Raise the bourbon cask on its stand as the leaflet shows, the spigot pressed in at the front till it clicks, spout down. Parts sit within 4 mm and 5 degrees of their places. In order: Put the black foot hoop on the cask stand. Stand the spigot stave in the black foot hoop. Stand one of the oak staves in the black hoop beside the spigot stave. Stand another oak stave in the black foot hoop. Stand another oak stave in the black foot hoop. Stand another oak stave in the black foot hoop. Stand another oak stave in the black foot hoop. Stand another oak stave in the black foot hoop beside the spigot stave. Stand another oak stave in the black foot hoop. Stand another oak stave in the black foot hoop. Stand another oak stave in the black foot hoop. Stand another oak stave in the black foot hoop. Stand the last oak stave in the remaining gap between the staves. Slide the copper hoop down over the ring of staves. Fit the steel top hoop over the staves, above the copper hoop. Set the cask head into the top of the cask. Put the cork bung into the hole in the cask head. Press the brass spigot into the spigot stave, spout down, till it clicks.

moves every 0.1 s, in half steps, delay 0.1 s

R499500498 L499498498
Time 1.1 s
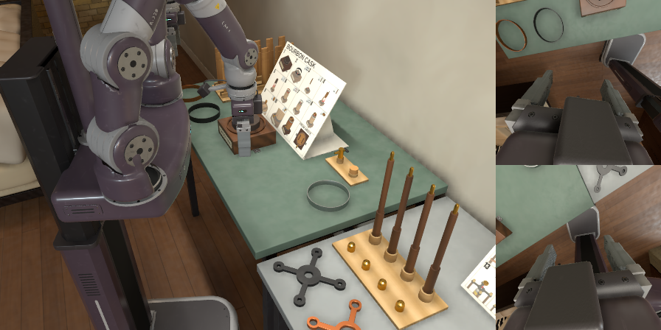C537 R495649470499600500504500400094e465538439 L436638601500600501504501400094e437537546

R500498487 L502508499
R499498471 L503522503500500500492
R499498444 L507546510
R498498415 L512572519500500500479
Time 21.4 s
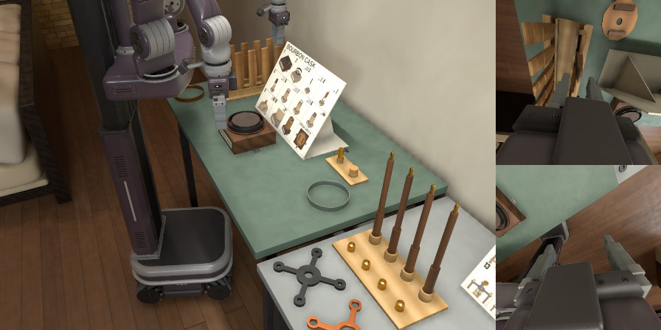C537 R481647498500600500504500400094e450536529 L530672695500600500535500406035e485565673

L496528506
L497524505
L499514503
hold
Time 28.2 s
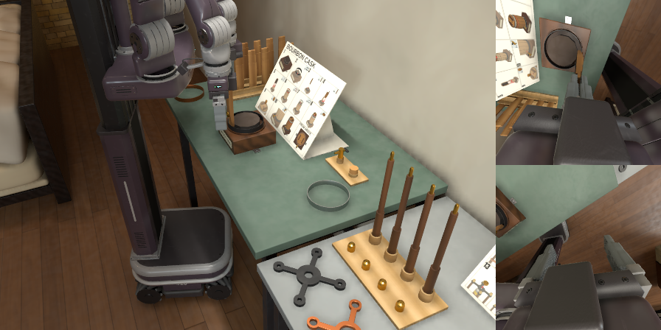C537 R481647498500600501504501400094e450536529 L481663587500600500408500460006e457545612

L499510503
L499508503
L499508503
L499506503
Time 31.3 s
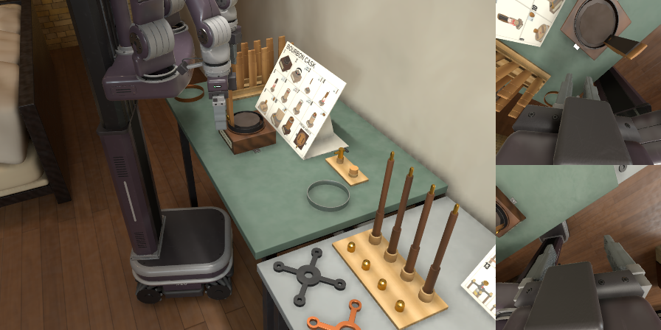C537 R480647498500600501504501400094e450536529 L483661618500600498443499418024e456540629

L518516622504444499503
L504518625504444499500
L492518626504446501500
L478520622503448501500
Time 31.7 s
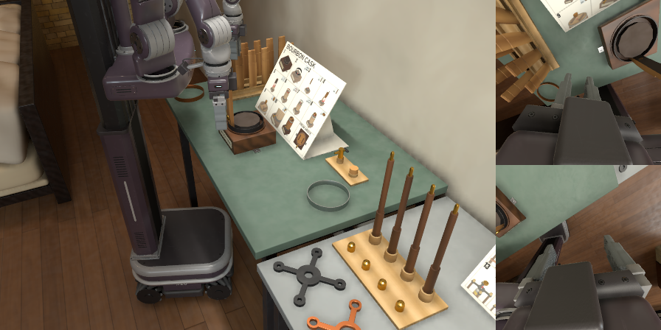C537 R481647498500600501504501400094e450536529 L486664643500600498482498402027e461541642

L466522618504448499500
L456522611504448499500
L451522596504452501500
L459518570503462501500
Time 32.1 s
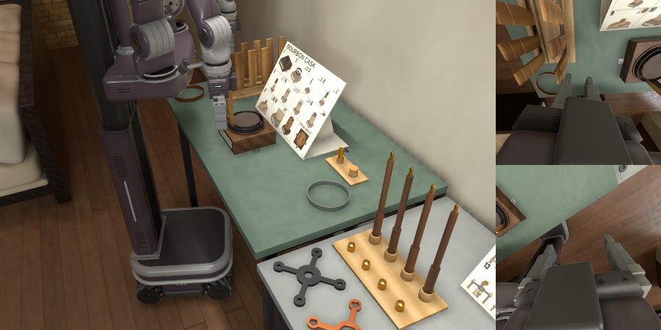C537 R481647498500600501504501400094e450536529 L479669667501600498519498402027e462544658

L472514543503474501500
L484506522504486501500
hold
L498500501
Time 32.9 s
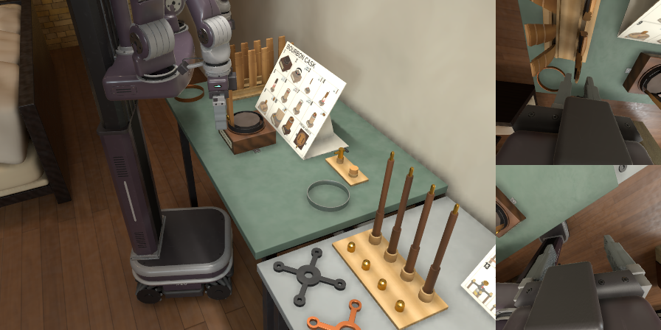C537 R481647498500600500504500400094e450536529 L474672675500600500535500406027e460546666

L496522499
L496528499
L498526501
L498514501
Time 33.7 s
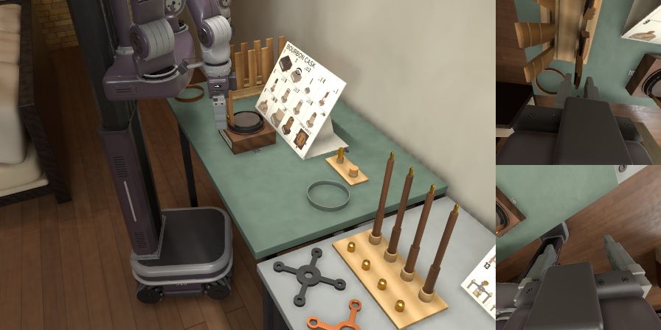C537 R480647498500600500504500400094e450536529 L473677675500600500535500406024e464551669

L500500500
hold
hold
hold
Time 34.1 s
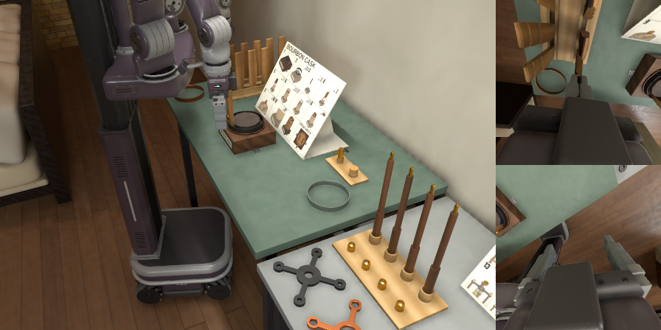C537 R481647498500600500504500400094e450536529 L473678675500600500535500406006e464551669

L500482500
L500464500
L501452496
L502446487500502500500
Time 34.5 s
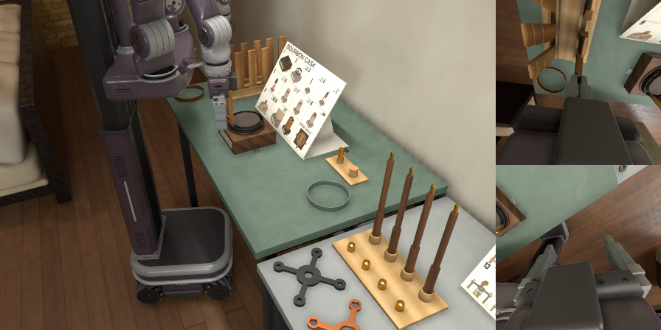C537 R481647498500600500504500400094e450536529 L473673675500600500535500406006e462548667

L508446472500508500500
L515450455500514500500
L524456429500520500500
L531460408498526501500
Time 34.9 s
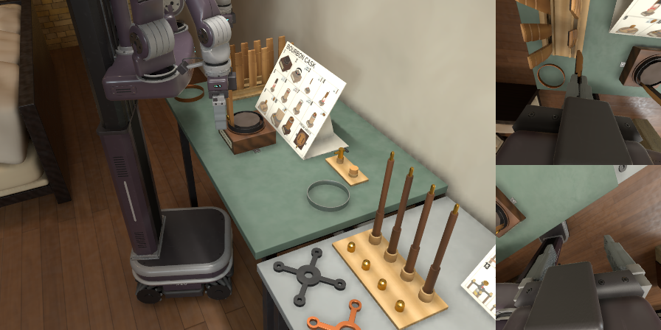C537 R480647498500600500504500400094e450536529 L476662668500600501529501404006e454540658

L539468391498530501500
L542476383496532501500
L544482381496534499500
L543488379496534499500
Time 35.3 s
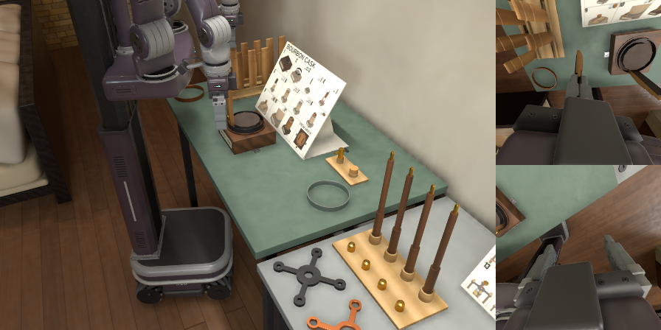C537 R480647498500600500504500400094e450536529 L484655644500600502507502400006e452536645

L543494379496534499500
L543496377496534499500
L540498376496536499500
L536500375496536501500
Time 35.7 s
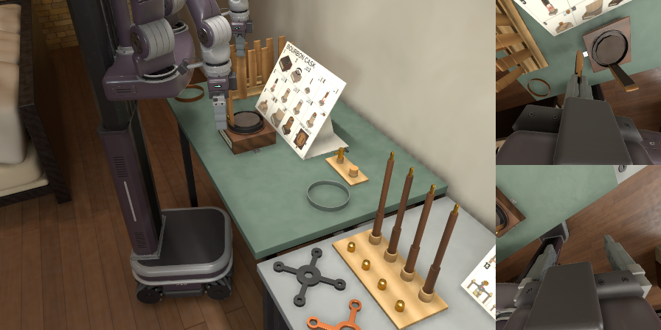C537 R481647498500600500504500400094e450536529 L493654619500600502482502402006e456538633

L527500374496536501500
L515500376496538499500
L492502389497536499500
L471504409497530499500
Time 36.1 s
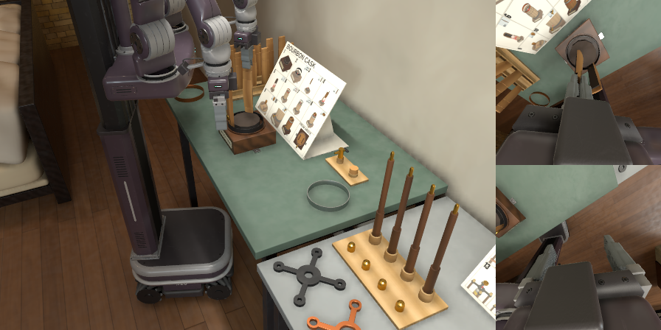C537 R481647498500600500504500400094e450536529 L498654592500600501456501410006e461543620

L458506434497524499500
L456508455496518501500
L460508473498512501500
L469506483498510501500
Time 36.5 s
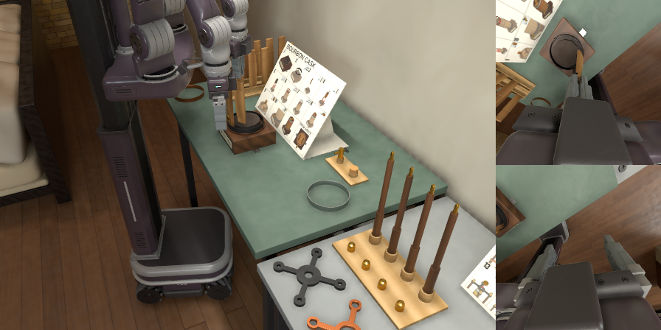C537 R480647498500600500504500400094e450536529 L490656579500600500443501418006e458545611

L480504490
hold
hold
hold
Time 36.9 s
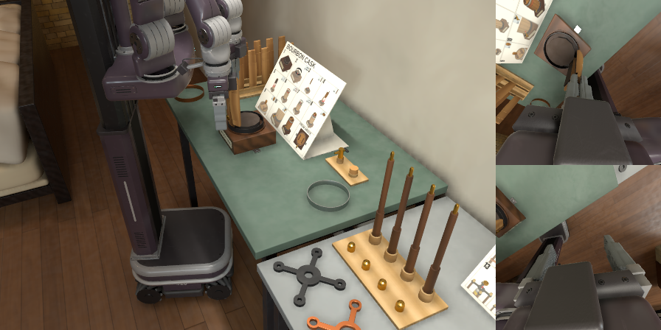C537 R481647498500600501504501400094e450536529 L486657577500600500440500420006e457545610

L499500503
L496502506
L492504509
L492504509
L492506509
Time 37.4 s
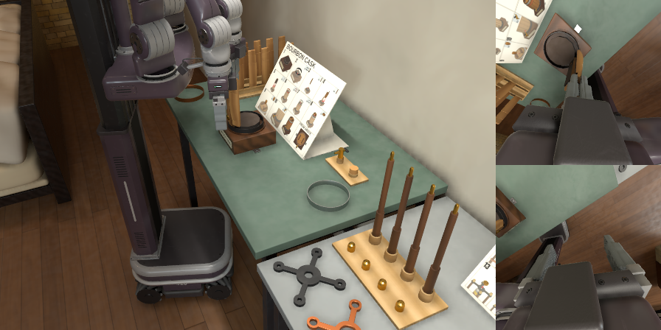C537 R481647498500600501504501400094e450536529 L486657578500600500440500420006e457545610

L494508506
L496508506
L497510503
L499510503
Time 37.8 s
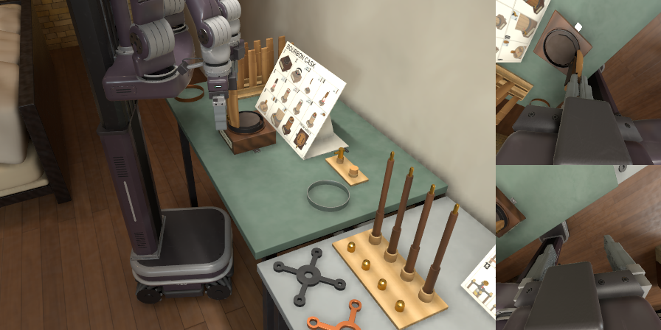C537 R481647498500600500504501400094e450536529 L485659579500600500440500420006e457546610

L499510503
L499498503
hold
hold
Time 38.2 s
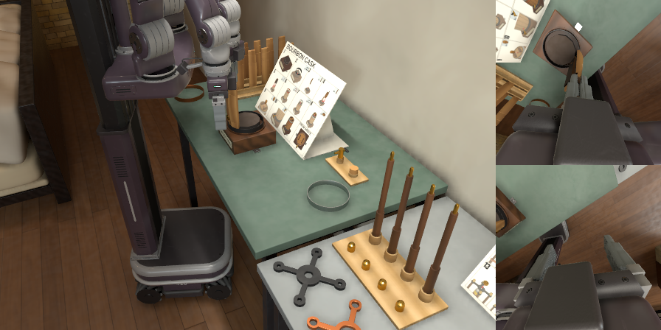C537 R480647498500600500504500400094e450536529 L485660579500600500440500420006e457546609

hold
hold
hold
L499492503
L499486503
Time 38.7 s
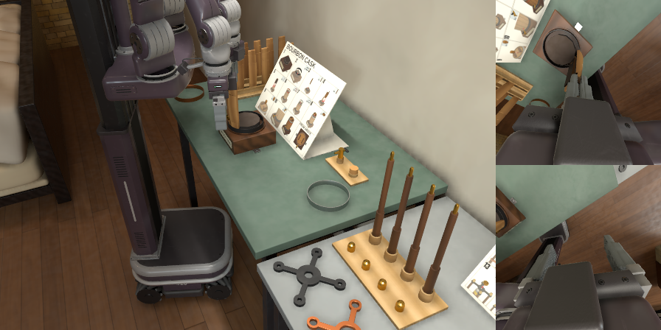C537 R481647498500600500504500400094e450536529 L485660579500600500440500420006e457546609

L499488503
hold
hold
hold
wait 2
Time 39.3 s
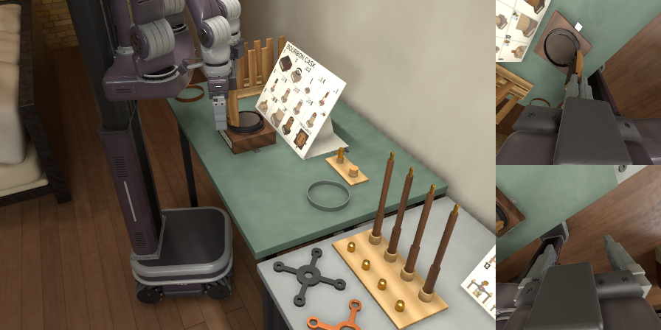C537 R481647498500600501504501400094e450536529 L485658579500600500440500420006e456545610

L501500504
L506500506
L506504506
L504506505
L499508504
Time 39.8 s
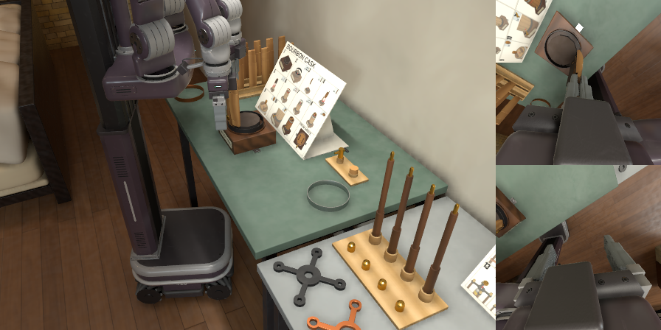C537 R481647498500600500504501400094e450536529 L486659580500600500440500420006e457546610

L499508503
L499510503
L499510503
L499510503
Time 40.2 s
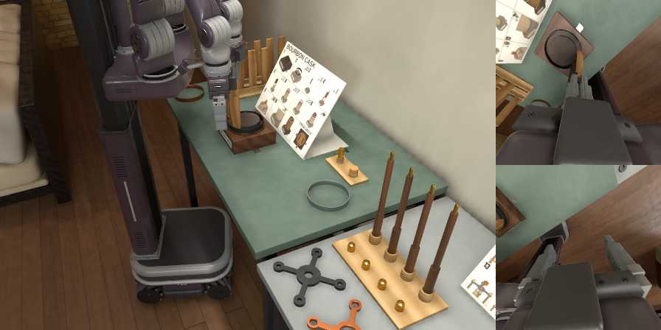C537 R481647498500600500504501400094e450536529 L486661580500600500440500420006e458547609

L499508503
L497508503
L497510503
L497510503
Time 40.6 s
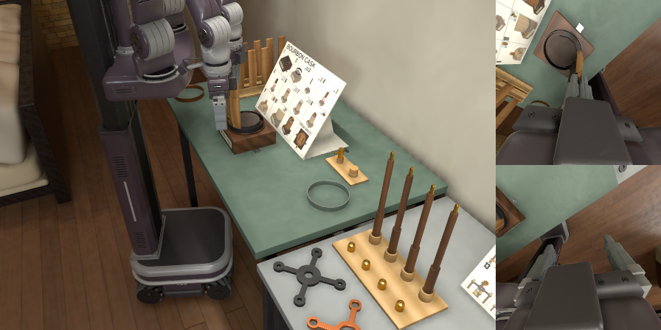C537 R481647498500600500504501400094e450536529 L486663580500600500440500420006e459548608

L497508503
L497508503
L499508503
L499498503
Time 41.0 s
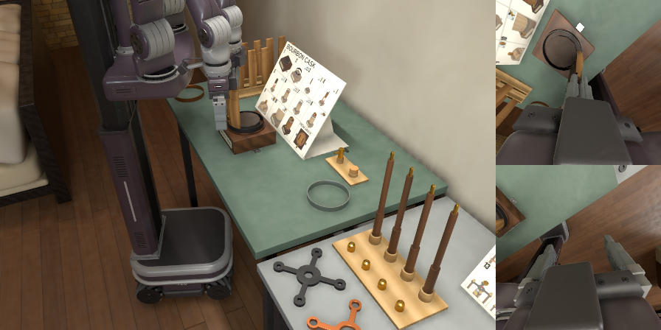C537 R481647498500600500504501400094e450536529 L486665580500600500440500420006e460549607

hold
hold
hold
hold
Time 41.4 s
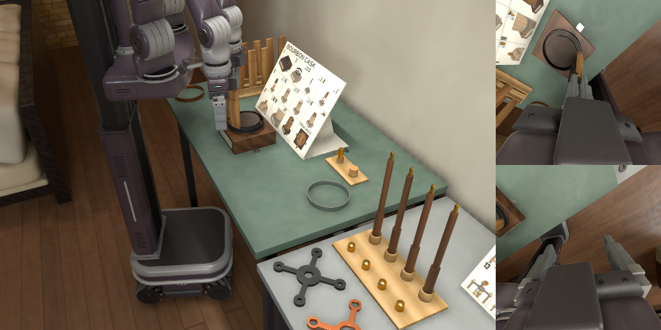C537 R481647498500600501504501400094e450536529 L486665580500600500440500420006e460549607

hold
L498498501500500500510
hold
hold
L499500503499500498500
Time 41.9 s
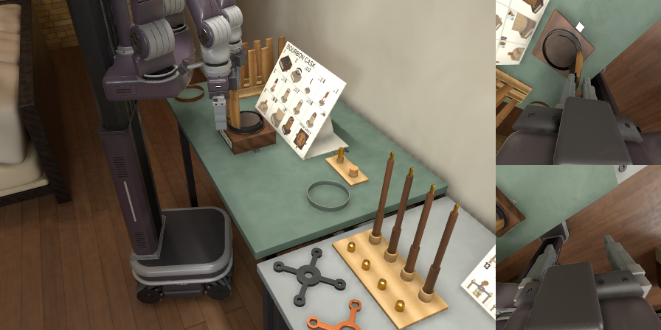C537 R481647498500600500504500400094e450536529 L486665580500600500440500420016e460549607

hold
hold
hold
hold
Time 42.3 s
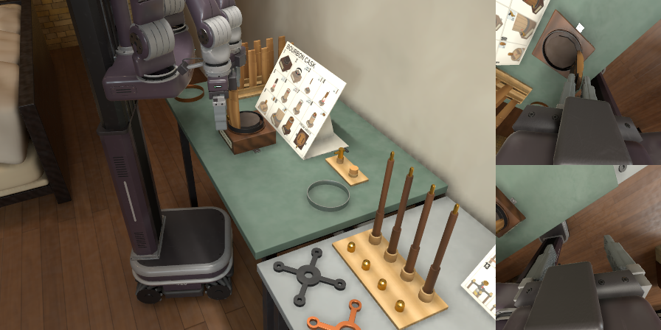C537 R481647498500600500504501400094e450536529 L486665580501600500440500420016e460549607

hold
hold
hold
L499484503500500500508
L499470504
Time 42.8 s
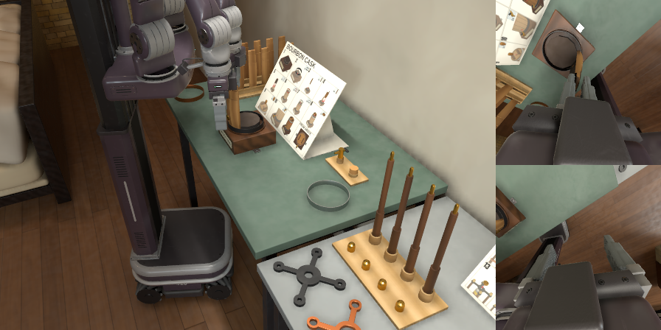C537 R481647498500600500504501400094e450536529 L486665580501600500440500420016e460549607

L499464515500496500500
L498466532500490500500
L500472565500482500500
L500482597500472500500
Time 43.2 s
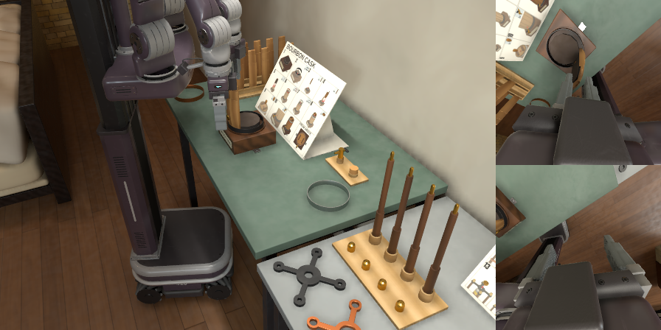C537 R481647498500600501504501400094e450536529 L486659583501600500443500418024e457545612

L499492622501466502500
L500502632503462501500
L505508633502462499500
L510512629502462499500
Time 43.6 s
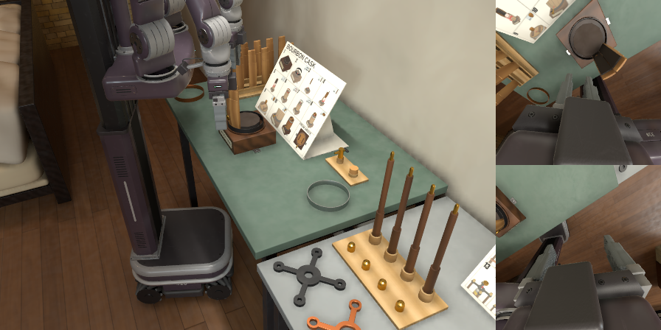C537 R481647498500600501504501400094e450536529 L486657607500600499463499407024e456540626

L516516629503462501500
L519520631504462501503
L511522631504464499500
L500524630504464499500
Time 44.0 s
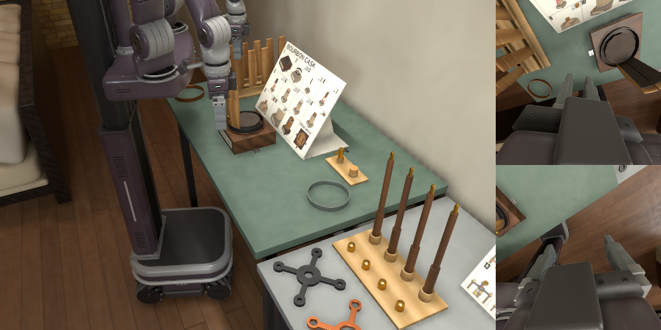C537 R480647498500600501504501400094e450536529 L490660634500600499490499401027e460540639

L487526630504464501500
L478530629504464501500
L481530624504464499500
L490530612504468499500
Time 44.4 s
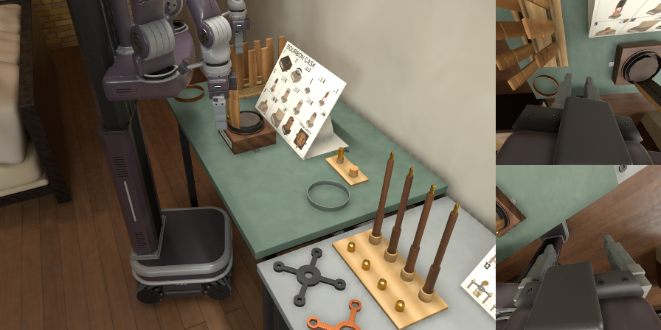C537 R481647498500600501504501400094e450536529 L488666661500600499516499401027e464544654

L496524587503476501500
L497516558503484501500
L498506528504492501500
hold
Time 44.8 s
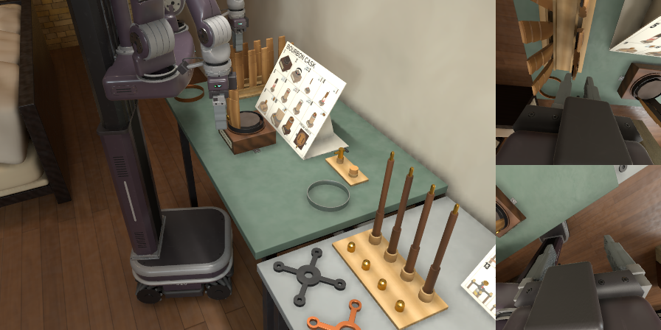C537 R481647498500600500504500400094e450536529 L487671680500600499535499406027e466549667

hold
hold
hold
hold
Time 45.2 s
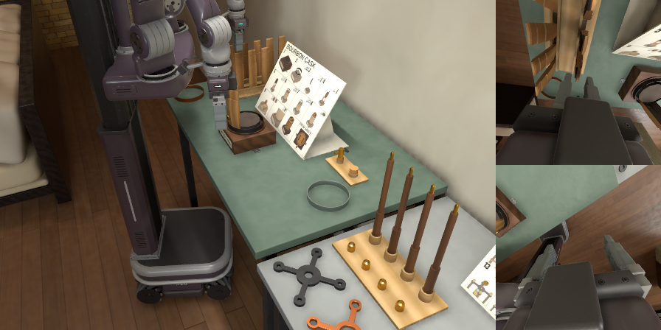C537 R481647498500600500504500400094e450536529 L487671680500600500535500406027e466549667

hold
hold
L499498498
hold
L497500499
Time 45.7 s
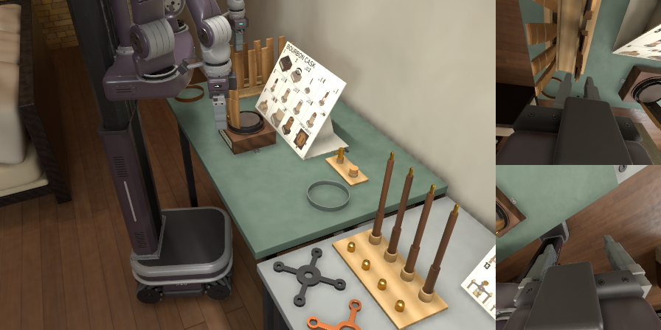C537 R481647498500600500504500400094e450536529 L487671680500600500535500406027e466549667

hold
hold
L500510500500498500500
L499522498
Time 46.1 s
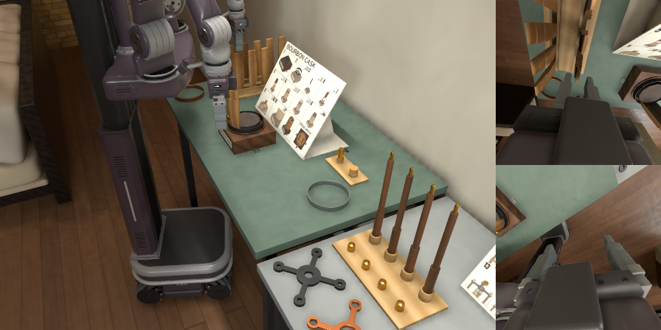C537 R481647498500600500504500400094e450536529 L487672680500600500535500406027e466549667

L497528499
L498524501499500498500
L498514501
L498504501
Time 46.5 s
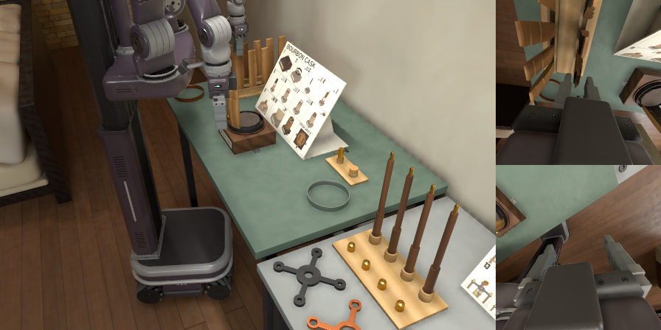C537 R481647498500600500504500400094e450536529 L487677680500600500536500407027e469553669

hold
L500498500500500500473
hold
hold
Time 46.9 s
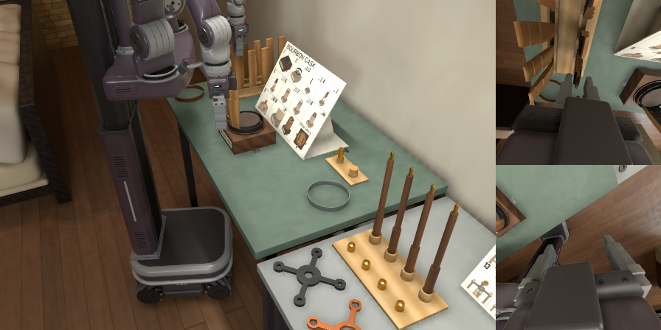C537 R481647498500600500504500400094e450536529 L487677680500600500536500407009e469554669

hold
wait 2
L497482499
L497464499
L498452494
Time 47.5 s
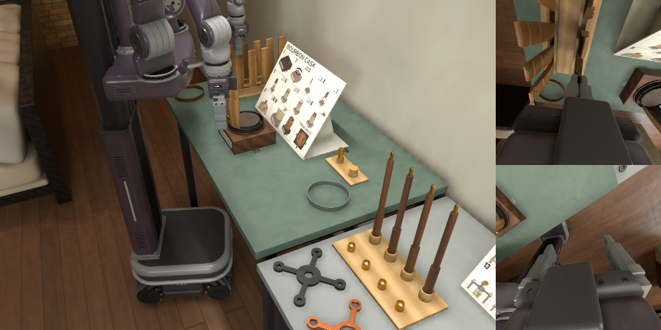C537 R481647498500600500504500400094e450536529 L487676680500600500536500407006e469553669

L500448485
L505446471500504500500
L508450453500506500500
L513456429500510500500
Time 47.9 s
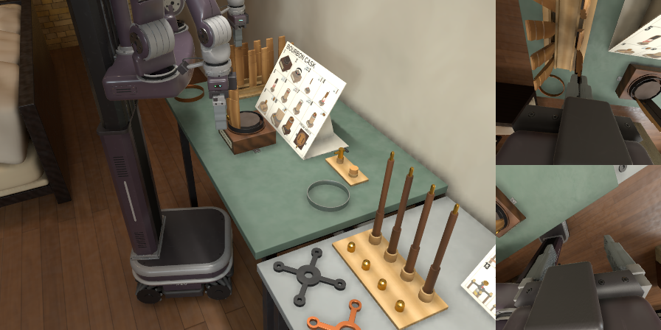C537 R481647498500600500504500400094e450536529 L488665677500600500535500406006e462545662

L518462404498514501500
L522468386498516501500
L524474377498516501500
L522482373496518499500
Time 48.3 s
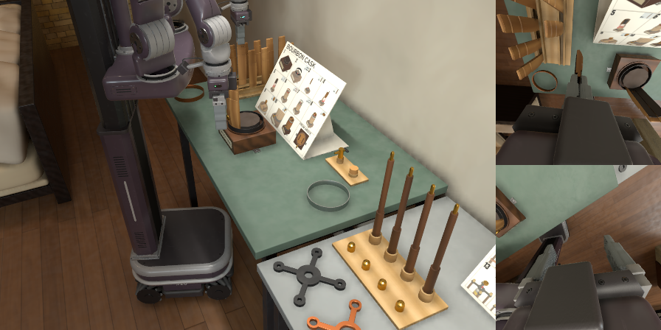C537 R481647498500600500504500400094e450536529 L492657658500600502526501404006e458539650

L523488375496518499500
L523492375496518499500
L522496373496518499500
L520498372496516501500
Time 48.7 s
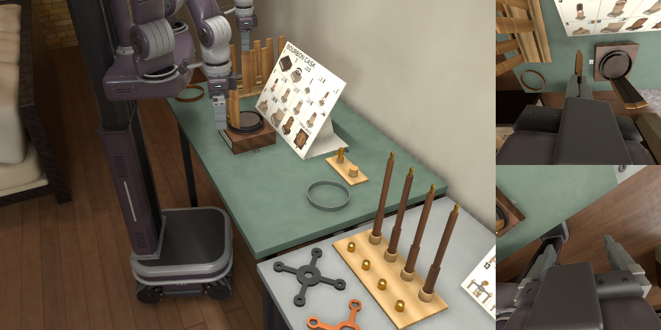C537 R481647498500600500504500400094e450536529 L497654631500600501514501401006e458539637

L519498370498516501500
L513500370497518499500
L505502372497518499500
L496502384496516499500
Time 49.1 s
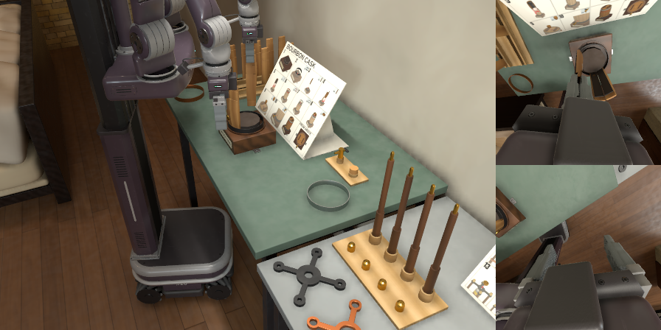C537 R481647498500600500504500400094e450536529 L500654604500600502501502400006e462543624

L487504399496514501500
L481506422497510499500
L478508444497508499500
L478508459
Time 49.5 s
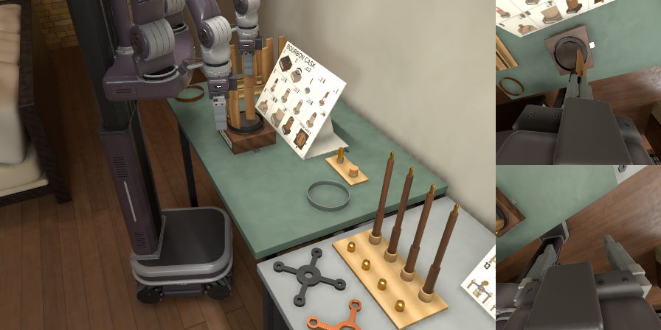C537 R481647498500600500504500400094e450536529 L499655582500600501492501400006e462547612

L481506468498504501500
L490502482
L496500495
hold
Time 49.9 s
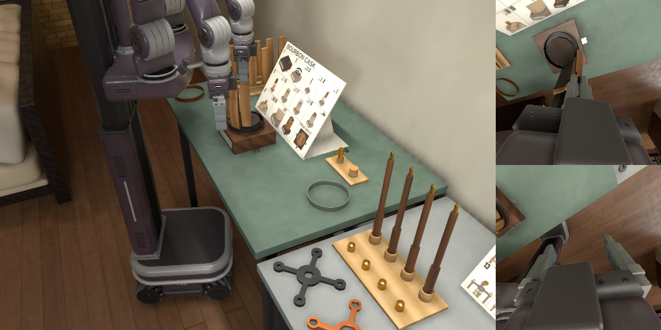C537 R481647498500600500504500400094e450536529 L495656575500600500489500401006e461548608

hold
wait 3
L497500503
L496502506
L492502509
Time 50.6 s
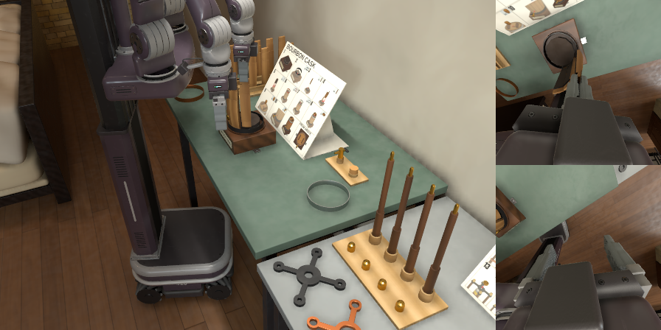C537 R481647498500600501504501400094e450536529 L495657575500600500489500401006e461548608

L493502511
L493502511
L493504511
L494504508
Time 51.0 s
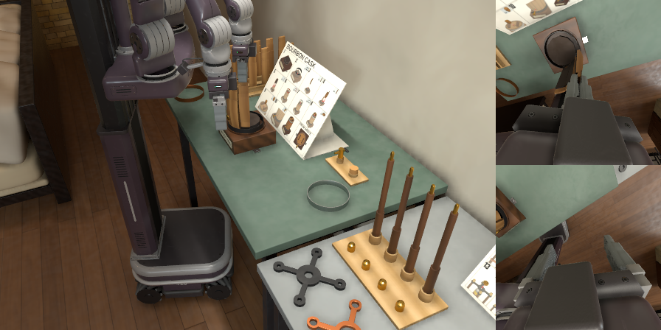C537 R481647498500600500504501400094e450536529 L494658576500600500489500401006e461548609

L496506506
L495508504
L497510503
L499508503499500498500
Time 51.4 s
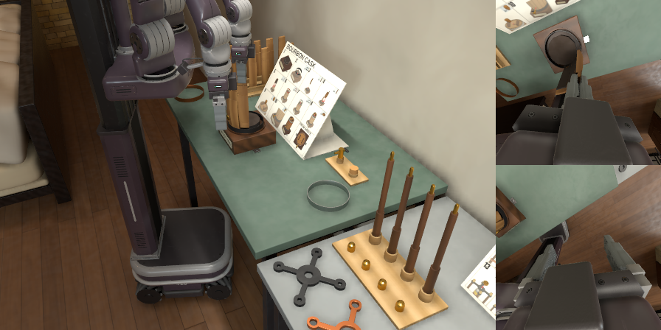C537 R481647498500600501504501400094e450536529 L493659577500600500489500401006e461549609

L499508503
L499508503
L499510503
L499508503
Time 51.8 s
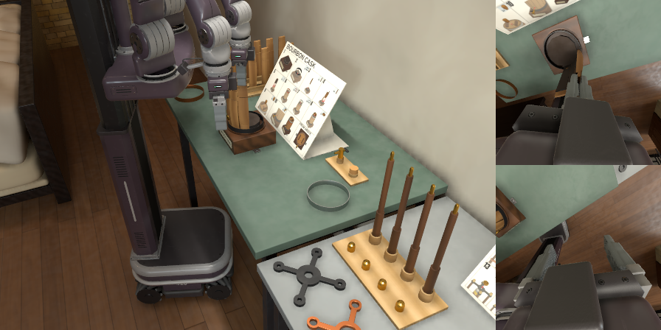C537 R481647498500600500504501400094e450536529 L493662577501600500489500401006e462550608

L496508501
L496508501
L497510503
L497508503
